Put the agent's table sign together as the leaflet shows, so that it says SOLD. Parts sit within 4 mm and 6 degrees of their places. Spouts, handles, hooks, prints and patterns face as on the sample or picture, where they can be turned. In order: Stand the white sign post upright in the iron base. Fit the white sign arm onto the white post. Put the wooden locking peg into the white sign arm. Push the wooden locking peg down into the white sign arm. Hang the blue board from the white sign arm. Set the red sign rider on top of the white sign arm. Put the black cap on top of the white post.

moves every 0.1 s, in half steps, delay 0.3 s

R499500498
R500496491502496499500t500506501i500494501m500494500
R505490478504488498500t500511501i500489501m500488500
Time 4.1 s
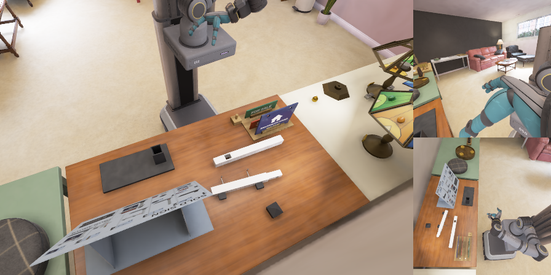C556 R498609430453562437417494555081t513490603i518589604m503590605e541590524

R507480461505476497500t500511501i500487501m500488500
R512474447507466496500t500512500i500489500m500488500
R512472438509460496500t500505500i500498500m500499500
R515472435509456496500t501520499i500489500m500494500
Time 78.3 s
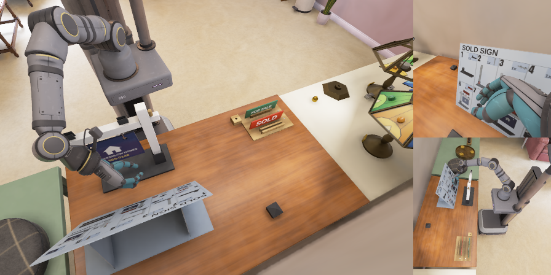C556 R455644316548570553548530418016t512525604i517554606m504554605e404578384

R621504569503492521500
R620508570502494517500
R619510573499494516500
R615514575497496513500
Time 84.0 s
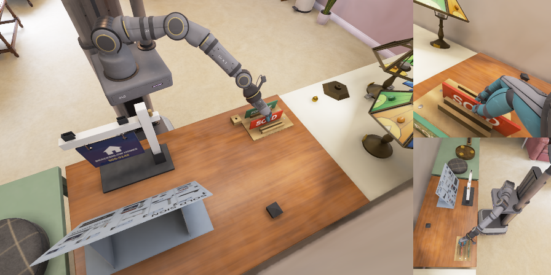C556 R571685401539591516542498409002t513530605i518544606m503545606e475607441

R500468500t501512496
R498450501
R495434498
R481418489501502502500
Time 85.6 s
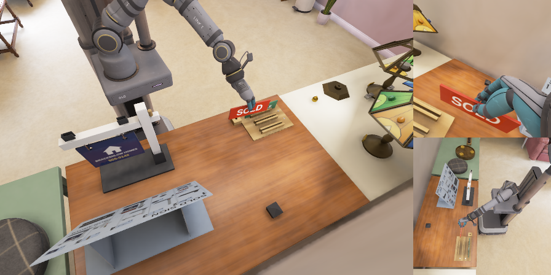C556 R541646382535594505530494405001t512531604i519543606m503545605e456569443

R405430429492498506500
R404430427493498504500
R403432430495498503500
R397434432494498501500
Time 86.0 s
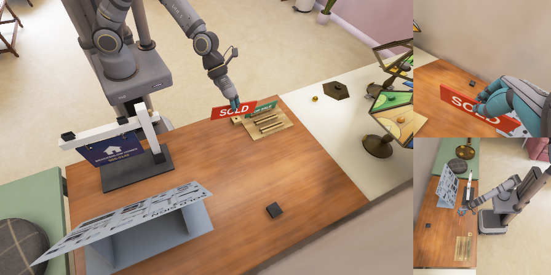C556 R525633371532595501528491405000t512531605i519543606m503545605e445559440

R395436436496496500500
R390440440496496497500t503513495
R388442444498496496500
R383446448500498496500
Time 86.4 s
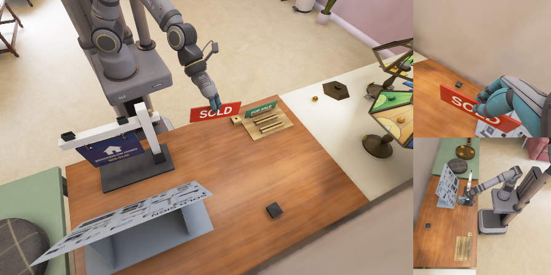C556 R508622358531595497530488405000t512531605i519543606m503545605e431552434

R382448451500498496500
R379450455501498493500
R378452456503496492500
R374454457505496491500e403516492
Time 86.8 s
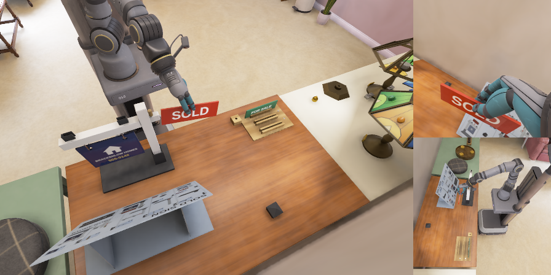C556 R489611349532595496532485406000t513531604i519544606m503545605e414549431

R375458459505496491500e404522491
R373464465505498493500e407526492
R370472468507498492500e414530493
R367482474510496493500
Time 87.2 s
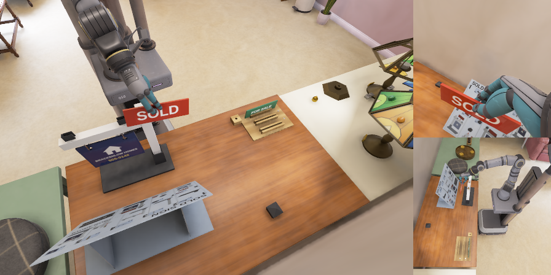C556 R468603341537593498533485407000t513531604i519544606m503545605e398550431

R366496481513496494500
R375516495516494496500
R389536510519494497500
R418544518518494500500
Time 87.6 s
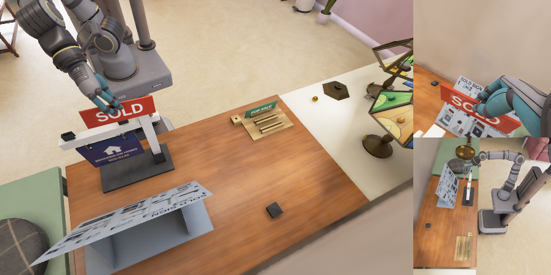C556 R442597336542591503534487407000t513531604i519544606m503545605e379557429

R447544519516496501500
R473530513
hold
hold
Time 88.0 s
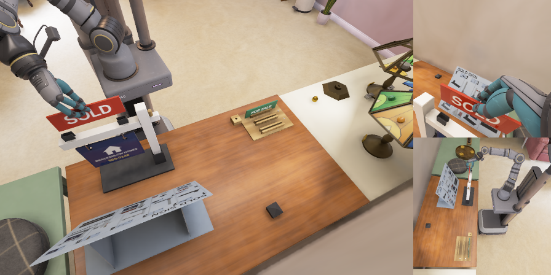C556 R424603338544589514537496407000t513531604i519544606m503545605e371562430

hold
hold
hold
hold
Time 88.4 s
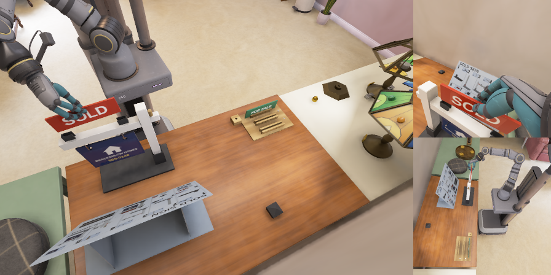C556 R422606339543589517537499407000t513531604i519544606m503545605e370562430

hold
hold
R502500499
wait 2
R503514496504506500500
R504526496507510501500
R506532495507510501500
R504530496
R502526499
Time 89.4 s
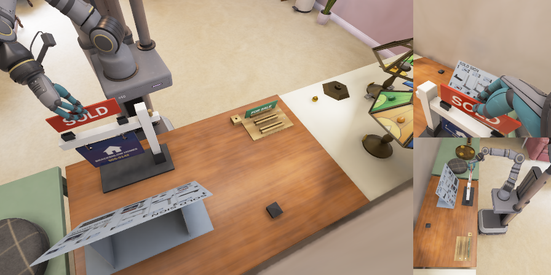C556 R422607339543589517536501407000t513531604i519544606m503545605e371562430

R502522499500502500500
R502514499
hold
hold
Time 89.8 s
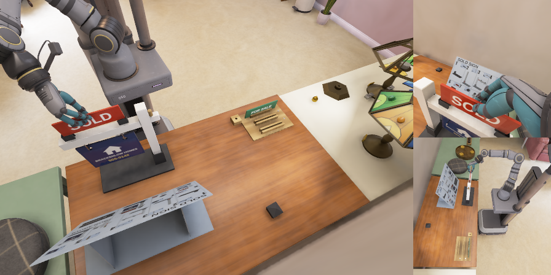C556 R423612338544588518532503405000t513531604i519544606m503545605e372561429

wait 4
R499502498
R497504499499500503500t502514495
R497504499497500504500
R500504500496500506500
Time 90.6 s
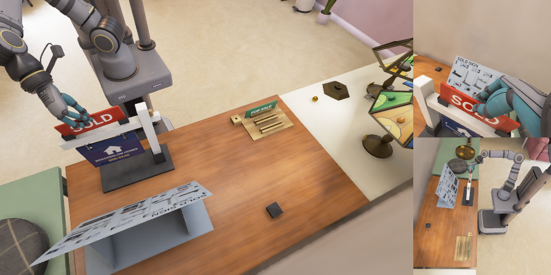C556 R423613338544588517532503405000t513531604i519544606m503545605e372562429

R503506501496500506500
R504508500496500506500
R504510500
R502512499
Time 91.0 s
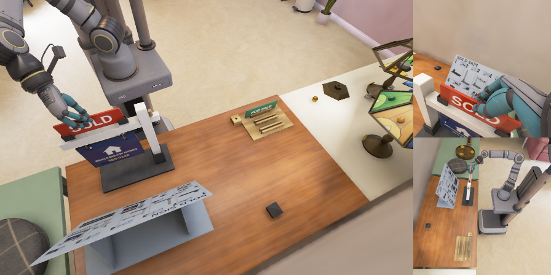C556 R422614338542590516532502405000t513532604i519544606m503545605e372561430

R502510499
hold
hold
hold
